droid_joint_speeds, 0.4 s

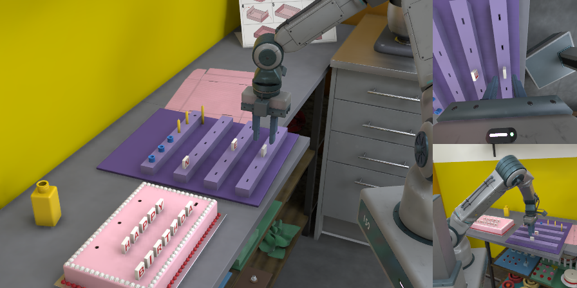R joints -82 -46 -124 111 -51 51 105, 321 -394 87, 0 0 -100, -87 49 0, 30. Torso joints 463. Base. Camera 599 847 804, -11 -86 -50, -99 13 0

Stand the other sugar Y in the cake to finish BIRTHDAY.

[-0.02, -0.02, -0.03, 0.00, -0.03, -0.02, 0.01, 0.73, 0.000, 0.000, 0.000, 0.000]
